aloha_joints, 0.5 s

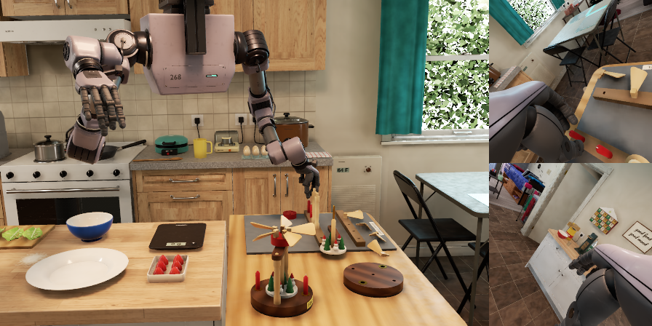R joints 26 24 125 29 -95 8, 549 -320 1351, 25 4 -97, 95 16 26, 96, tips 15 -12 123, 26 105 124, 5 106 125, -16 106 122, -40 102 103. L joints -52 21 117 -11 -91 139, 46 456 973, 0 0 -100, 54 -84 0, 24, tips 15 -28 124, 22 -66 126, 5 -66 125, -11 -40 66, -27 -38 60. Torso joints 787. Base. Camera 1594 -406 1485, -91 35 -21, 36 93 -2
[-0.905, 0.369, 2.038, -0.200, -1.583, 2.428, 0.25, 0.015, -0.028, 0.124, 0.022, -0.066, 0.126, 0.005, -0.066, 0.125, -0.011, -0.040, 0.066, -0.027, -0.038, 0.060, 0.459, 0.417, 2.183, 0.509, -1.666, 0.145, 1.00, 0.015, -0.012, 0.123, 0.026, 0.105, 0.124, 0.005, 0.106, 0.125, -0.016, 0.106, 0.122, -0.040, 0.102, 0.103, 0.787, 0.000, 0.000, 0.000]

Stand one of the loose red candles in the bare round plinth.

[-0.813, 0.279, 1.966, -0.316, -1.536, 2.251, 0.25, 0.015, -0.027, 0.124, 0.022, -0.066, 0.126, 0.005, -0.066, 0.125, -0.011, -0.041, 0.066, -0.027, -0.038, 0.060, 0.459, 0.417, 2.183, 0.510, -1.666, 0.145, 1.00, 0.015, -0.012, 0.123, 0.026, 0.105, 0.124, 0.005, 0.106, 0.125, -0.016, 0.106, 0.122, -0.040, 0.102, 0.103, 0.787, 0.000, 0.000, 0.000]
